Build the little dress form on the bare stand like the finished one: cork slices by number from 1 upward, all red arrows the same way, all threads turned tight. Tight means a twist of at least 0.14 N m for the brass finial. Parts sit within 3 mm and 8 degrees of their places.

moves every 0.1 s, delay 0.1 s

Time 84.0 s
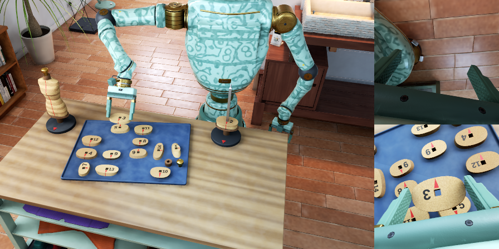C541 R430732525487577437402500521088e402669617 L630858628500600500585500448110e643732617

R557475488500507500500e512485444
R556475488500507500500
R557476488501506500500
R557476488501506500500
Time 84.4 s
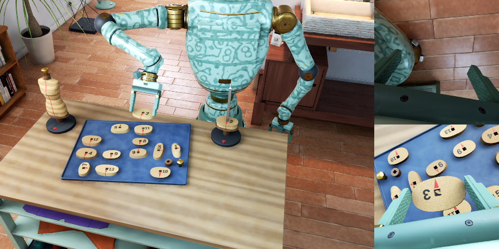C541 R452723520481576438405500530088e407664597 L630858628500600500585500448110e643733617

R557475488500507500500
R557475487500507500500e548473447
R557475487500506500500e556465453
R558475488500506500500e560462463
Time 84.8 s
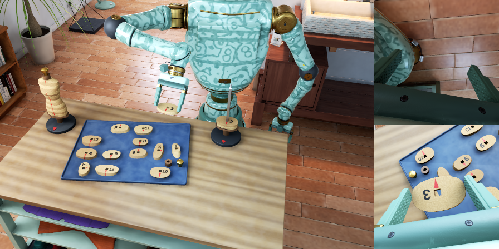C541 R480710513474576441409500541088e432650567 L630858628500600500585500448110e643732617

R558475488500506500500e562470470
R557475488500506500500
R558474488500506500500
R557474488500506500500
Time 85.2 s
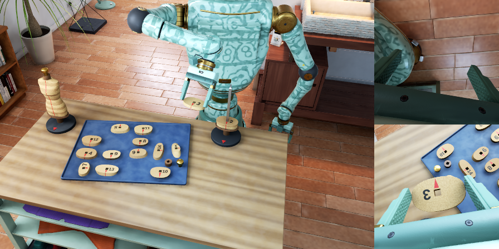C541 R503701508468576444413500549088e452641558 L630858628500600500585500448110e643733617

R555476489500506500500
R551478489499505499500
R539483492499504499500
R525489495
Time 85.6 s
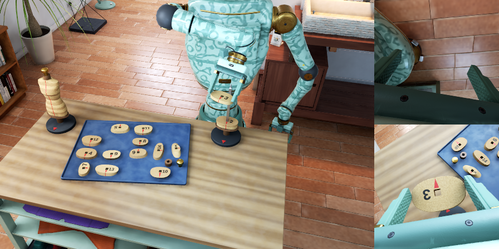C541 R527690503463577448418500557088e480636554 L630858628500600500585500448110e643732617

R512494497499501500500
R503497498
hold
hold
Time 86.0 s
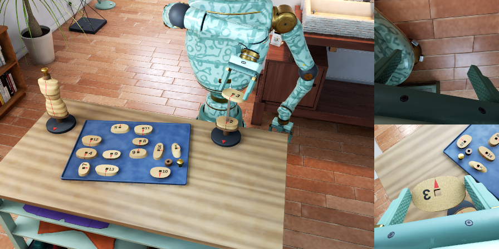C541 R534687501462576448420500559088e488635555 L630858628500600500585500448110e643733617

R500500501
hold
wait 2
R499500501
hold
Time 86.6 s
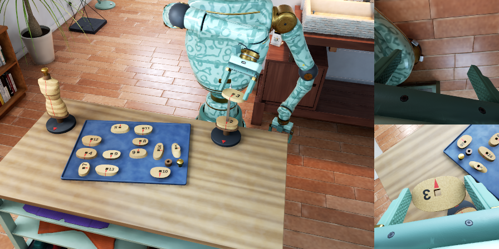C541 R534687501462576448420500559088e488635555 L630858628500600500585500448110e643733617

hold
R500499500
B499498502
B496492509
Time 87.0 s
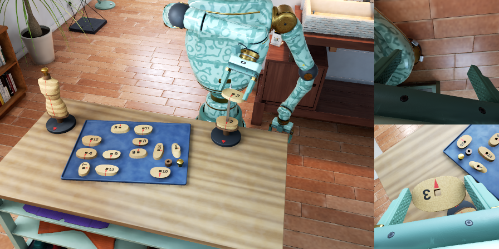C541 R534687501462576448419500559088e488635555 L630858629500600500585500448110e642732617

B492483519
B487474529
B484466537
B482461543
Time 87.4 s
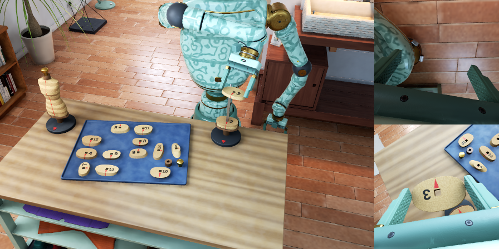C541 R535687507466576445415500552088e484635556 L620858642500600500589500455110e633732631

B480457548
R499500500 B479455550
B479456549
B481459545
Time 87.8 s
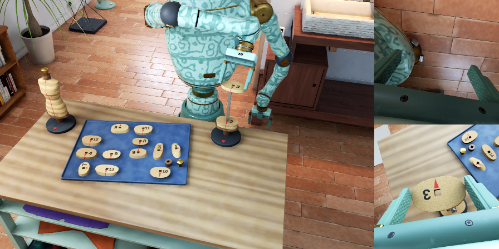C541 R536687516474576441409500541088e480635558 L602858661500600500594500467110e619733649

B483464540
B486470533
B489478524
B494488514
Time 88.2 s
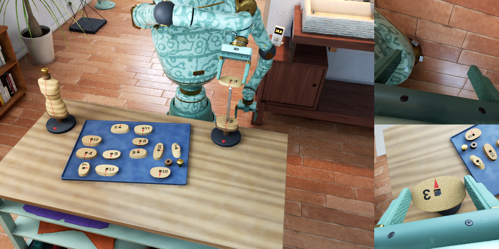C541 R535687524481576438405500530088e474635559 L584858675500600500598500478110e601733667

hold
hold
hold
hold
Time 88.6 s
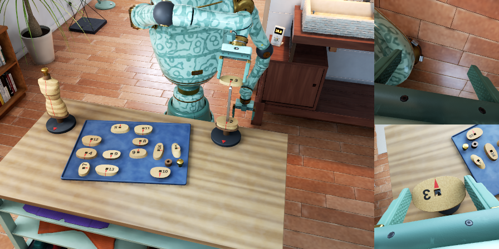C541 R536687525482576438404500528088e473635559 L582858677500600500598500480110e598733670

hold
hold
hold
hold
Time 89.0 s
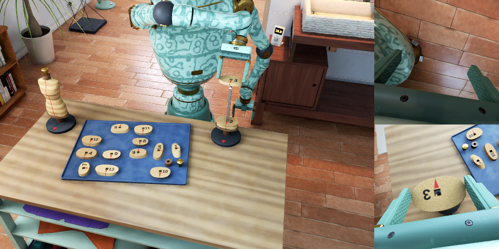C541 R535687525482576438404500528088e473635559 L582858677500600500598500480110e598732670

hold
R500502499
R500506499501500500500
R500509499
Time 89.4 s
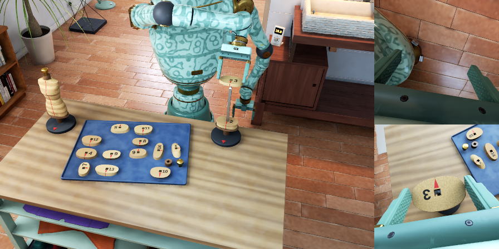C541 R535689524482577439404500528088e473636559 L582858677500600500598500480110e598732670

R500512499
R500514500
R499515501
R499522501
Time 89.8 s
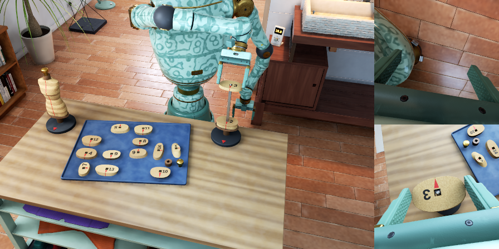C541 R535694524482577439404500528088e474639558 L582858677500600500598500480110e598733670

R500531500
R500540500
R500547500e506524496
R500550500e506526497
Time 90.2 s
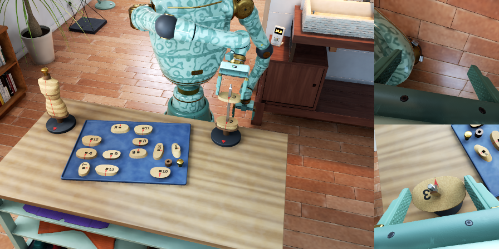C541 R535712524482577439404500528088e476649555 L582858677500600500598500480110e598732670

R499549500e506529497
R500543500
R500534500
R500522501
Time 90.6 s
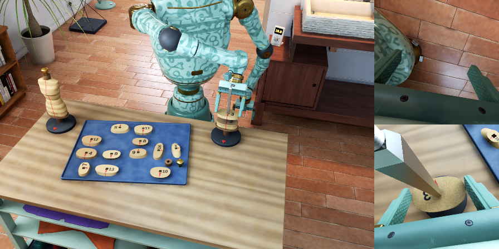C541 R535730524481577439404500529087e478659555 L582858677500600500598500480110e598733670

R500513501
R500506500
hold
hold
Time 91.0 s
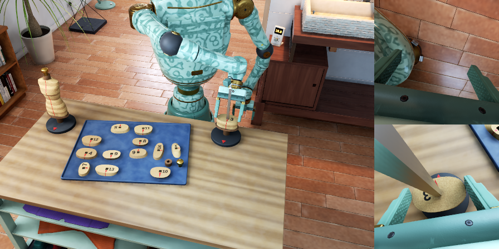C541 R535735524482577439404500528087e479663555 L582858677500600500598500480110e598733670

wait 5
R500499500500500500512
hold
hold
hold
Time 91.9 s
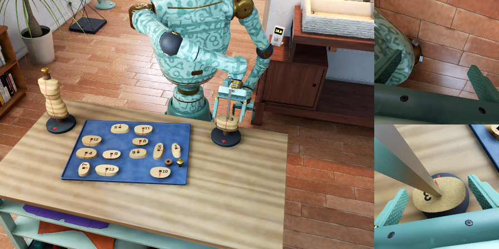C541 R535735524482577439404500528099e479663555 L582858677500600500598500480110e598733670

R499493500
R499482500
R500467500
R500453501
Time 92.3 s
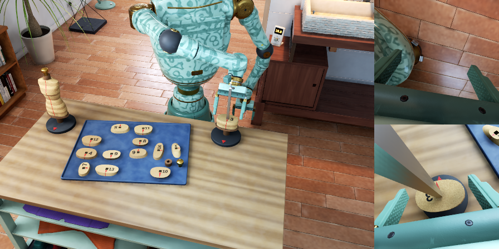C541 R535729524482577439404500528099e478661555 L582858677500600500598500480110e598733670

R499443501500500500500
R499438501
R499437500
R497437500
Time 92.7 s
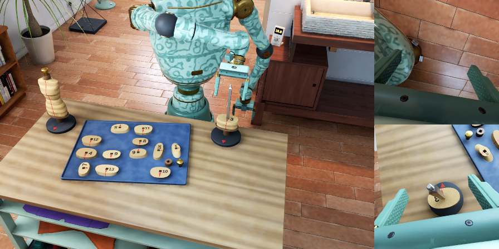C541 R535704524482577439404500528099e475645556 L582858677500600500598500480110e598733670

R483450497500500500500
R460472492500499500500
R443490488500498500500
R437498487
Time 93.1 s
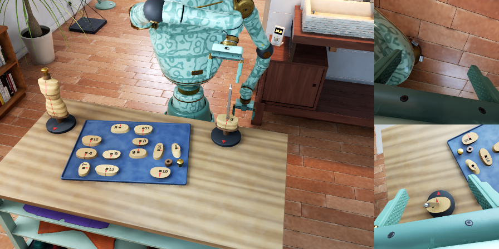C541 R524686522483577438404500526099e464632557 L582858677500600500598500480110e598733670

R437501488500499501497
R437501488500498501500
R436501488
R436501487500499500500
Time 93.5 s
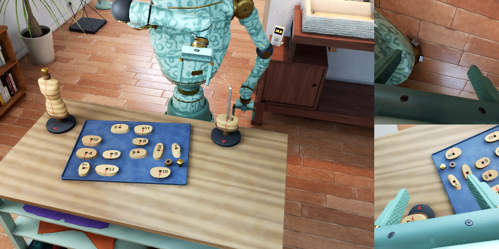C541 R492686516485577438403500523096e429630555 L582858677500600500598500480110e598733670

R437500487500498500500
R438501488
R438500488500499501500
R438500488500498501500
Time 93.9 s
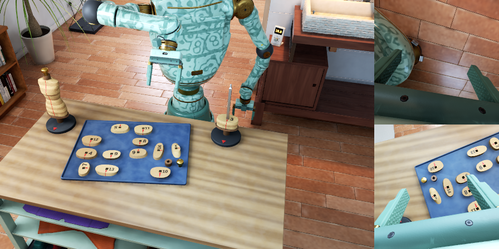C541 R468686511487577437402501521096e408634561 L582858677500600500598500480110e598733670

R438500488500498500497
R438500488500499500500
R438500488500499501500
R439500488499498501500
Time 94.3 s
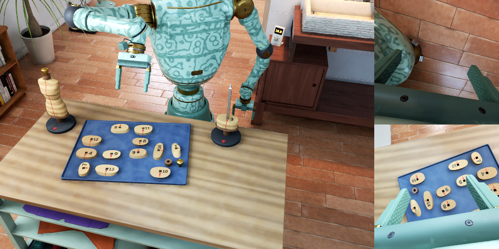C541 R440686505489577437402500518093e385645574 L582858677500600500598500480110e598733670

R438499488
R438499488500499500500
R439503488500498500500
R441510488
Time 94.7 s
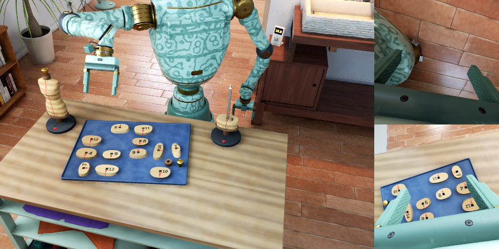C541 R409686499491577437401500514093e371660590 L582858677500600500598500480110e598733670

R449523489499499500500
R463541492
R479554496
R492561498
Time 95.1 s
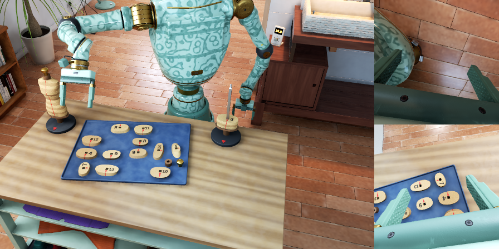C541 R392700496492577436401501513093e368666596 L582858677500600500598500480110e598733670

R499563499
R501564500
R502562500
R503559500
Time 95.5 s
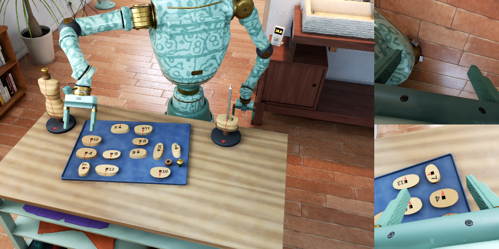C541 R391728496491577436401500514093e368669597 L582858677500600500598500480110e598733670

R503549501
R503535501
R503521501
hold
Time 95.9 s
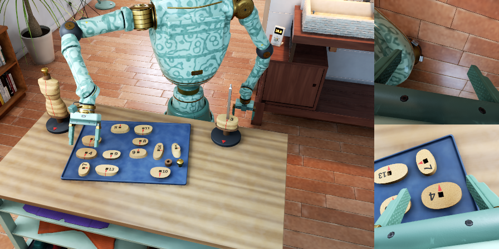C541 R391746496492577436401500513093e371669590 L582858677500600500598500480110e598733670

hold
hold
R500500500
R500504500
R500511499
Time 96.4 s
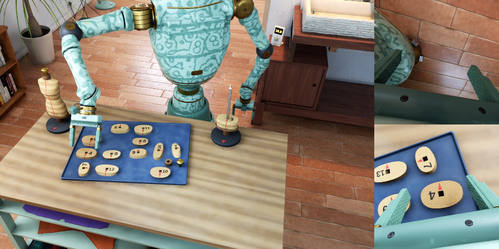C541 R391747496492577436401500513093e372669589 L582858677500600500598500480110e598733670

R499515499
R499516500e504507494
R500515500e503509496
R500514500e503505496
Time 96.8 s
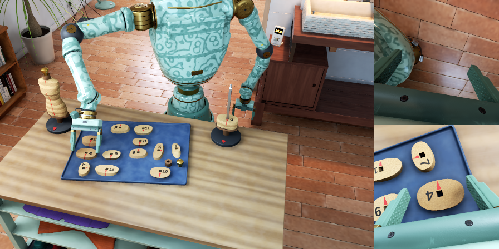C541 R391754496492577436401500513093e374671586 L582858677500600500598500480110e598733670

R500509500
hold
R500500501
hold
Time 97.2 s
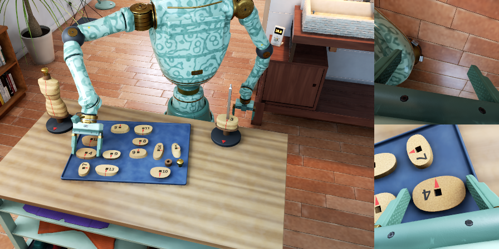C541 R391758496492577436401500513093e374672584 L582858677500600500598500480110e598733670

R500500500500500500486
hold
hold
hold
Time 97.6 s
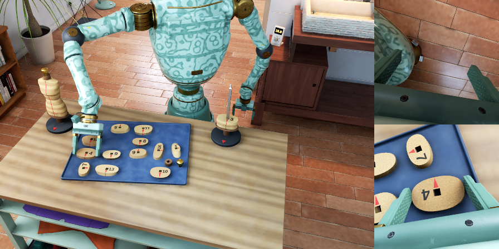C541 R391758496492577436401500513085e374672584 L582858677500600500598500480110e598733670

hold
R500500500500500500493
R500500500500500500504
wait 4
R499488500
R500474501
R507461503
R516452504
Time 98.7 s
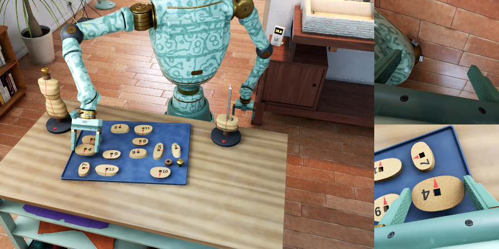C541 R391750496492577436401500513085e373671587 L582858677500600500598500480110e598733670

R532455506501501500500
R546463509
R553468510500502500500
R556470511500502500500
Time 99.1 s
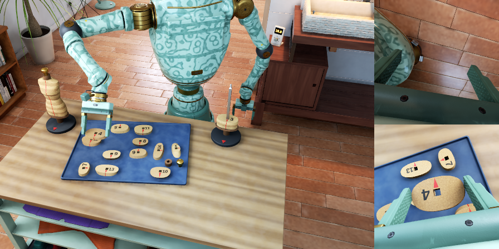C541 R407732499491577437401500515085e371668590 L582858677500600500598500480110e598732670

R556471511500502500500e514487473
R556471511500502500500
R556470511500502500500
R556471512500502500500
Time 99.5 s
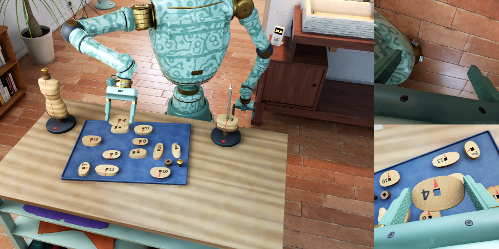C541 R435717504489577437402500518085e380662576 L582858677500600500598500480110e598733670

R556471512500502500500
R556471511e541475466
R555471511501502500500e544472470
R554471512e548473474
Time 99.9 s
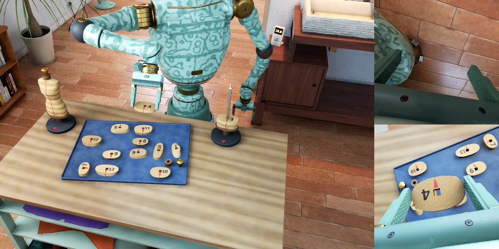C541 R457706509487577437402500521085e392654564 L582858677500600500598500480110e598732670

R555472512500502500500
R555471511
R555471511500501500500
R555472512500502500500
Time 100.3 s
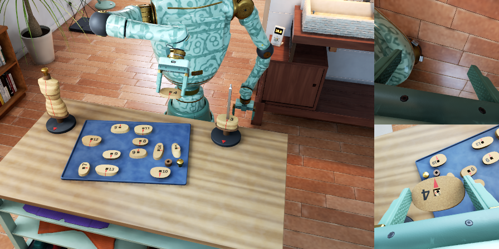C541 R484692514485577438403500524085e421640553 L582858677500600500598500480110e598733670

R556475512500502500500
R558480512500501500500
R560490512499501500500
R560500512
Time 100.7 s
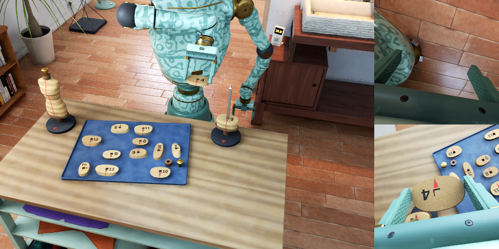C541 R510684519482577438404499527085e448634553 L582858677500600500598500480110e598733670

R557508512500501499500
R551512510
R538512507
R524508505
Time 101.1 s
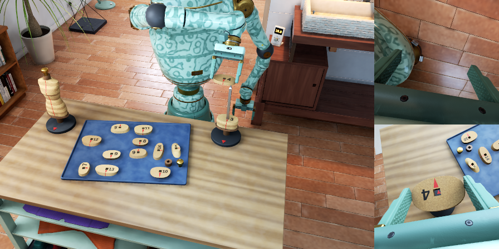C541 R531687524481577439404499529085e467636556 L582858677500600500598500480110e598733670

R511504502
hold
hold
hold
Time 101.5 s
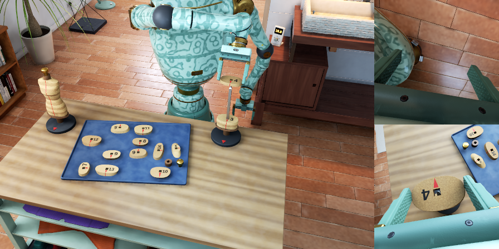C541 R535689524482577439404500528085e473638558 L582858677500600500598500480110e598733670

R500500500
R500501500
R500503499
R500505499e501499501
R500505499
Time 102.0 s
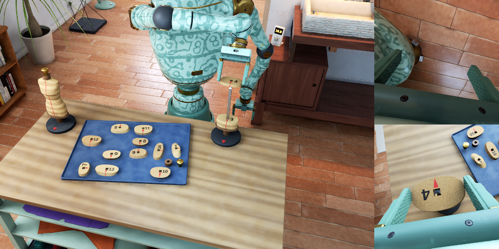C541 R535690524482577439404500528085e473639558 L582858677500600500598500480110e598733670

R500505500
R499505501
R499505501
R500505500
